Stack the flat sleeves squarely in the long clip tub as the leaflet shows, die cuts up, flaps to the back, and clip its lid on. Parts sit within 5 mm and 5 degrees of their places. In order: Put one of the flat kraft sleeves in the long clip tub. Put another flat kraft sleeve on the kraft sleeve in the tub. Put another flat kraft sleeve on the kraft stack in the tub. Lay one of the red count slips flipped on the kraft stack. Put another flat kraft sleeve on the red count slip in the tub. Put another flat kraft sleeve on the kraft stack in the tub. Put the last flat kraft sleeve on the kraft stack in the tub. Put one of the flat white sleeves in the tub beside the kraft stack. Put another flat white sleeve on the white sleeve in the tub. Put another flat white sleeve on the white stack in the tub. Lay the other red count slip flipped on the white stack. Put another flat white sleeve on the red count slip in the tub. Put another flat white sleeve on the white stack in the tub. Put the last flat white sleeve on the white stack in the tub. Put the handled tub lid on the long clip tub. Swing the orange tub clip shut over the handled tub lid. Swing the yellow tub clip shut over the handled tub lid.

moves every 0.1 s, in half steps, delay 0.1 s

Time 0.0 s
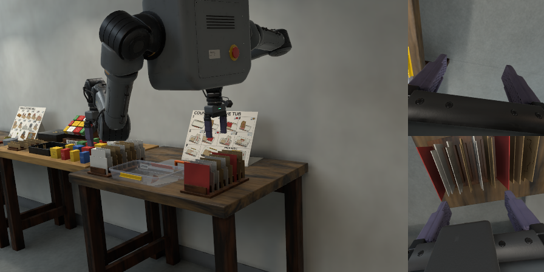C511 R507588716500600500560500580094e575494708 L394580667500600500440500420094e428551588

hold
R500496500e500496500 L500496500
R500486500e500486500 L500486500e500486500
R500472500e500472500 L500472500e500472500
R500460500e502464499 L498460501e500462500
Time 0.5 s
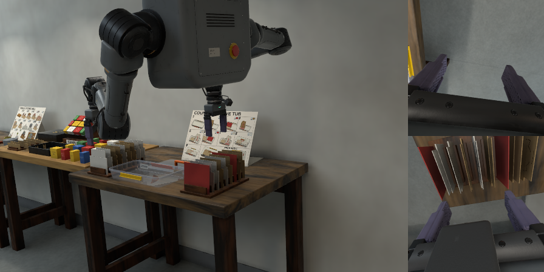C511 R507586716500600500560500580094e575493708 L394578667500600500440500420094e428549588

R500452500e505468496 L498452501e498458501
R502450499e504470494 L500450500e496458501
R500456500e503466497 L500454500e498460501
R500464500e498460501 L500462500e502462499
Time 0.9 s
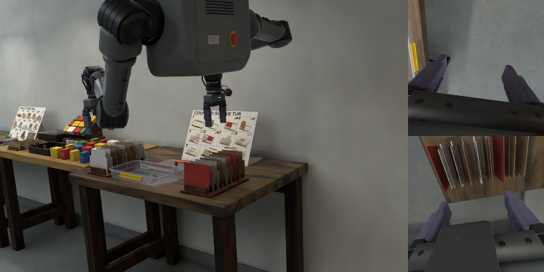C511 R507575716500600500560500580094e576486707 L394567667500600500440500420094e427540588

R500464500e498458501 L502464499e502462499
R501460502e500460500 L502462499e500460500
R500460500e500460500 L500462500e500460500
R500460500e500460500 L498460501e500460500
